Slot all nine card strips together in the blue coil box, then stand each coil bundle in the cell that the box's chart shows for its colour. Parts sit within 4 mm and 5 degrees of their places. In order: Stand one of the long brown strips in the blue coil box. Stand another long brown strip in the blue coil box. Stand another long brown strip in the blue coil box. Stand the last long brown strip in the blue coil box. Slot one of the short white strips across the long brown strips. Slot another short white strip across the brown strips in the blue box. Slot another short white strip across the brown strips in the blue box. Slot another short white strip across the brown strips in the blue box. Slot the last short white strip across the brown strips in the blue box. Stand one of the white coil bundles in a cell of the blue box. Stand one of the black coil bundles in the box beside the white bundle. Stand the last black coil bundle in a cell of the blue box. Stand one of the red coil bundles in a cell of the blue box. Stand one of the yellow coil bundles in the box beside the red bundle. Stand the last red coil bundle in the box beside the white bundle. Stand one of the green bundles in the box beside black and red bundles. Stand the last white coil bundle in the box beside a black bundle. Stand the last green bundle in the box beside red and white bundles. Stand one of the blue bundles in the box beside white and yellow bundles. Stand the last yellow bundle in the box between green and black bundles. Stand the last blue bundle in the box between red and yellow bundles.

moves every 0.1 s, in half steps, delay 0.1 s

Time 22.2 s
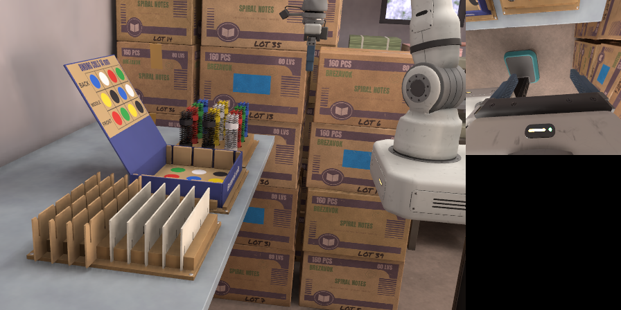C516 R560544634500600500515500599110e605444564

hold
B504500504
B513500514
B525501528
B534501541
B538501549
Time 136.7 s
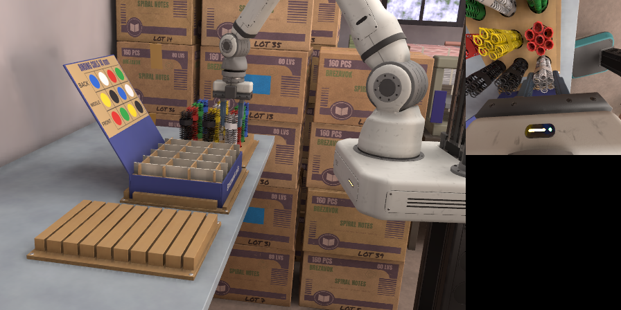C516 R503587617500600500598499481038e552458579

R501472498
R501448498
R498426496
R489412484
R478408467
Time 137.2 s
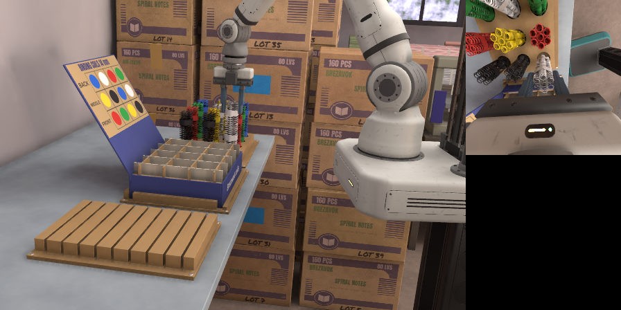C516 R502572616500600500598500481038e559453572

R465424447
R454444431
R443468417
R439486410
R436496406
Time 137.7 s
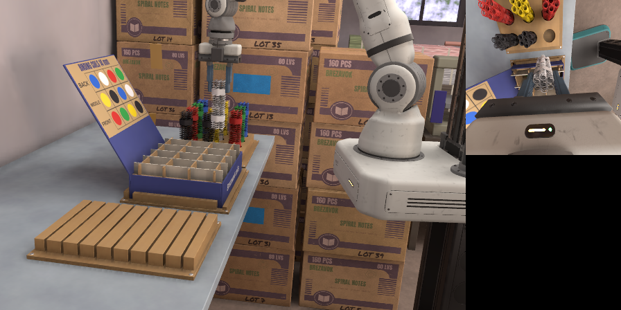C516 R490559597501600500598499481038e559449562

R436498406
R436500406
R436500406
R436500406
R437498409
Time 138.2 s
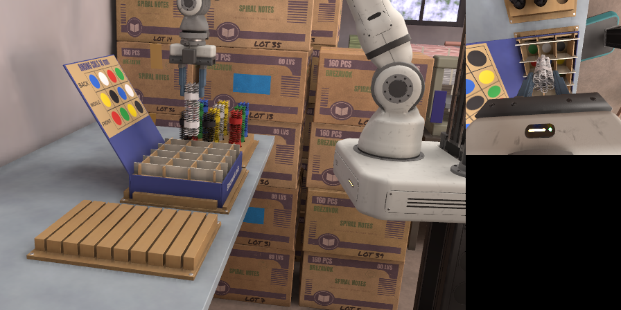C516 R473559572501600500598499481038e551452553

R443500417
R450500429
R466498448
R480498468
R491500487
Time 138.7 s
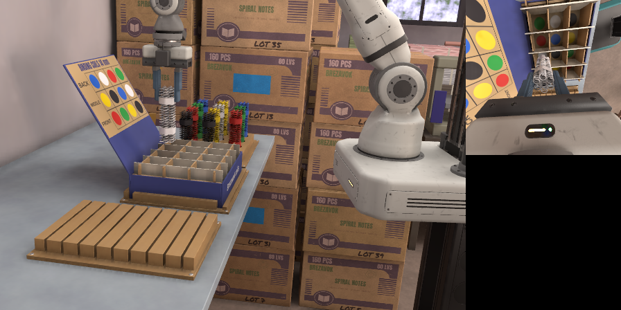C516 R462559555501600500598499481038e543456548

R497502498499500502500
R500502500
hold
hold
R500512500
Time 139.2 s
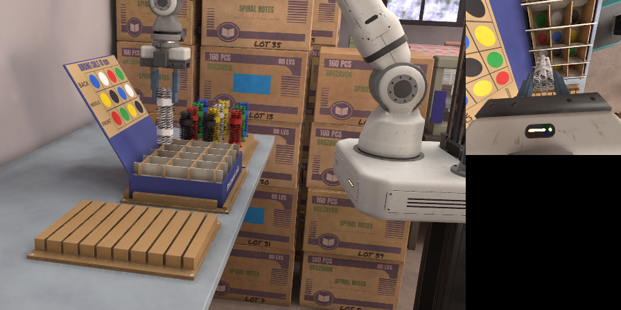C516 R461559555500600500598500481038e543456548

R500528500
R498554499
R499574497
R499586497
R500584500
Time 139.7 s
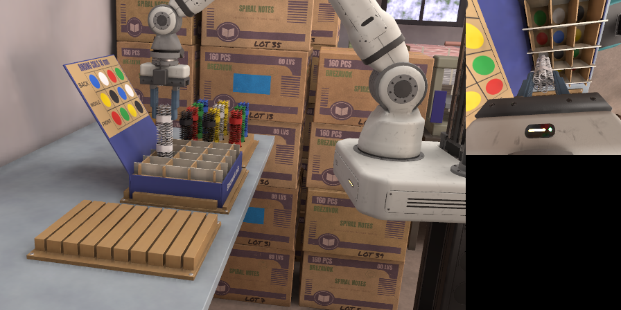C516 R461574554500600500598500481038e536461548

R500566500
R500546500
R500528500
R502518501497500501507
R500508500
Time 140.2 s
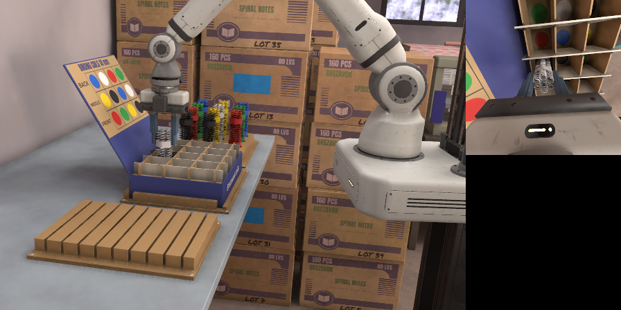C516 R461586554500600499598500481038e531465549

R502504501500500500500
R500504500
hold
hold
hold
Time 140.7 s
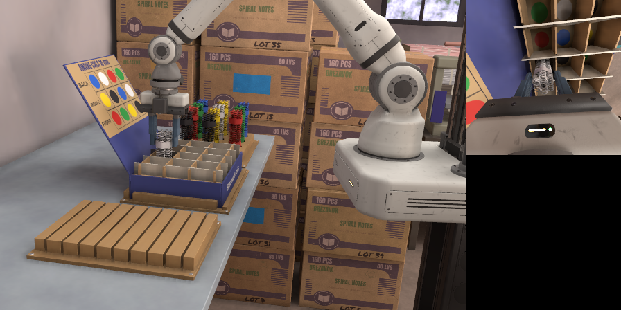C516 R461587554500600499598500481045e530466549

R500488500
R502472501500500500508
R505450508
R508434517
R515432540
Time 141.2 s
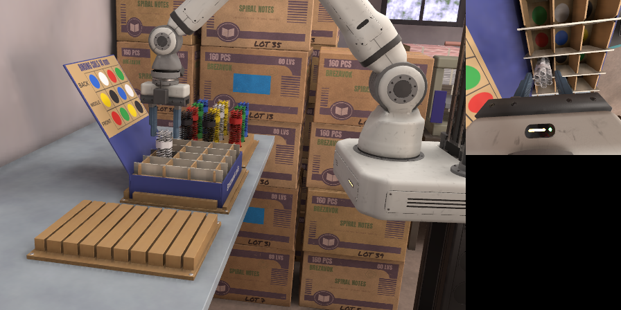C516 R462577556500600499598500481053e536461549

R524444563
R533468587
R538488602
R541500608
R541500608
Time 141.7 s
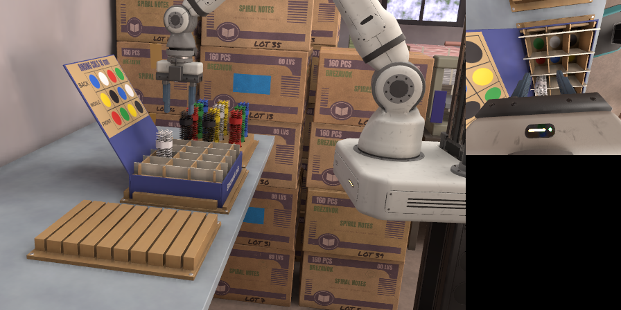C516 R470570579500600499598500481053e544457558

R542500606
R544500608
R542502609
R540502605503498499500
R535506595
